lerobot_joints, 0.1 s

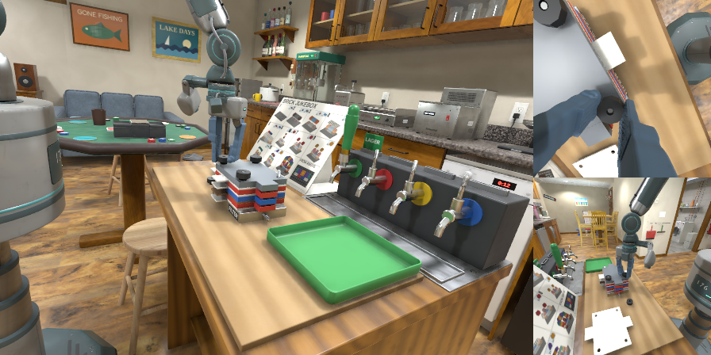R joints 22 39 111 1 30 -64, 507 -192 119, 1 1 -100, -66 75 0, 28. Torso joints 258. Camera 228 -828 295, 53 79 -30, 84 -53 10
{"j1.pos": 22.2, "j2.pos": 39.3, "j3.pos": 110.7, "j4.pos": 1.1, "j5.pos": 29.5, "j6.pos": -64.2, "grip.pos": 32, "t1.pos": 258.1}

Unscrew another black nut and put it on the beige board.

{"j1.pos": 22.7, "j2.pos": 38.9, "j3.pos": 111.3, "j4.pos": -0.5, "j5.pos": 29.3, "j6.pos": -93.3, "grip.pos": 2, "t1.pos": 258.1}
